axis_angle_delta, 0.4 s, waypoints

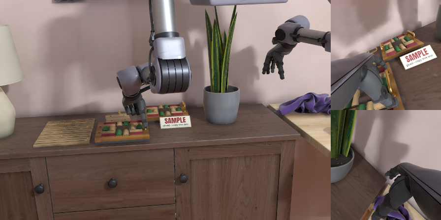R 301 -328 185, 0 1 -100, 100 0 0, 96, tips 15 -12 123, 26 105 124, 5 106 125, -16 106 122, -40 102 103. L 304 225 52, -2 -22 -98, -100 8 0, 58, tips 14 3 124, 25 -96 126, 5 -43 67, -12 -41 60, -27 -38 55. Base. Camera -1003 505 499, 92 -26 -29, -28 -96 -3

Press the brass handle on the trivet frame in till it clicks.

right position: 0.0 0.0 0.1; rotation: 0.63 0.56 0.55 0.1
left position: 3.7 -0.9 3.6; rotation: 0.06 0.10 0.99 0.5; gripper: 5.9; thumb: 0.1 0.1 0.0; index: -0.1 -0.1 0.0; middle: 0.0 0.0 0.7; ring: 0.0 0.1 0.6; little: 0.0 0.1 0.5
base: 0.0 0.1 0.0
